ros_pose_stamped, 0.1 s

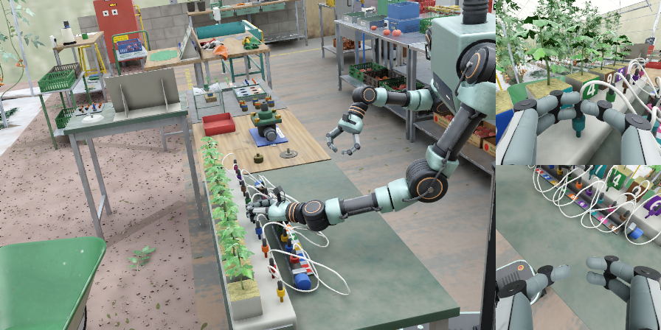R 430 -210 140, 46 50 -73, 85 -49 20, 20, tips 0 -19 130, 12 18 130, -12 18 131. L 721 111 110, 88 -46 -8, -47 -88 -5, 1, tips 0 11 129, 12 -5 131, -12 -9 131. Base. Camera 477 1457 843, 16 -90 -40, -99 -12 -12
right_pose: {position: {x: 0.4297, y: -0.2095, z: 0.1402}, orientation: {x: -0.788, y: -0.496, z: -0.353, w: 0.093}}
right_gripper: {position: 0.0202}
right_thumb: {thumb_x: 0.0000, thumb_y: -0.0193, thumb_z: 0.1298}
right_index: {index_x: 0.0115, index_y: 0.0181, index_z: 0.1301}
right_middle: {middle_x: -0.0115, middle_y: 0.0180, middle_z: 0.1306}
left_pose: {position: {x: 0.7206, y: 0.1111, z: 0.1096}, orientation: {x: 0.710, y: -0.193, z: 0.662, w: 0.145}}
left_gripper: {position: 0.0013}
left_thumb: {thumb_x: 0.0000, thumb_y: 0.0111, thumb_z: 0.1293}
left_index: {index_x: 0.0115, index_y: -0.0054, index_z: 0.1312}
left_middle: {middle_x: -0.0115, middle_y: -0.0094, middle_z: 0.1309}
base: {forward: 0.0000, left: 0.0000, turn_left: 0.000}

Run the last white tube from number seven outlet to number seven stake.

right_pose: {position: {x: 0.4318, y: -0.2091, z: 0.1393}, orientation: {x: -0.789, y: -0.495, z: -0.352, w: 0.094}}
right_gripper: {position: 0.0204}
right_thumb: {thumb_x: 0.0000, thumb_y: -0.0192, thumb_z: 0.1298}
right_index: {index_x: 0.0115, index_y: 0.0184, index_z: 0.1299}
right_middle: {middle_x: -0.0115, middle_y: 0.0182, middle_z: 0.1311}
left_pose: {position: {x: 0.7161, y: 0.1138, z: 0.0870}, orientation: {x: 0.719, y: -0.190, z: 0.653, w: 0.140}}
left_gripper: {position: 0.0000}
left_thumb: {thumb_x: 0.0000, thumb_y: -0.0117, thumb_z: 0.1112}
left_index: {index_x: 0.0115, index_y: 0.0147, index_z: 0.1163}
left_middle: {middle_x: -0.0115, middle_y: 0.0106, middle_z: 0.1170}
base: {forward: 0.0000, left: 0.0001, turn_left: 0.000}
